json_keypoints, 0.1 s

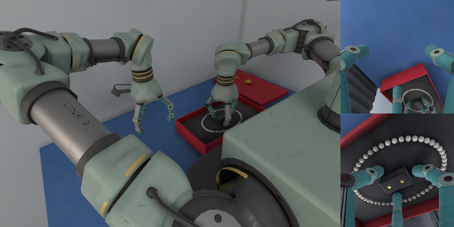R 415 -184 49, 0 0 -100, -86 -52 0, 56, tips 0 -34 146, 31 18 147, -33 19 146. L 463 89 139, -1 0 -100, 100 1 -1, 100, tips 0 58 147, 50 -29 147, -50 -29 147. Base. Camera -33 278 539, 71 -38 -59, -52 -85 -9
{"right": {"points": [414.6, -184.3, 169.0, 447.3, -164.5, 49.1, 382.2, -203.6, 48.9], "thumb": [0.0, -33.6, 146.2], "index": [30.7, 18.3, 146.6], "middle": [-33.3, 19.4, 146.2]}, "left": {"points": [464.4, 89.1, 258.6, 522.7, 89.6, 137.9, 403.0, 88.2, 139.4], "thumb": [0.0, 57.9, 146.8], "index": [50.1, -29.0, 146.8], "middle": [-50.0, -29.0, 146.6]}, "base": [0.0, 0.0, 0.000]}

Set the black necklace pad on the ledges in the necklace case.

{"right": {"points": [415.2, -185.9, 192.6, 447.4, -166.2, 72.8, 383.5, -204.7, 72.5], "thumb": [0.0, -34.5, 146.2], "index": [32.3, 18.3, 146.2], "middle": [-31.2, 17.6, 146.1]}, "left": {"points": [464.5, 89.3, 258.6, 523.1, 89.8, 137.8, 402.8, 88.3, 139.4], "thumb": [0.0, 58.2, 146.8], "index": [50.7, -29.3, 146.5], "middle": [-50.3, -29.1, 146.5]}, "base": [0.0, 0.2, 0.000]}
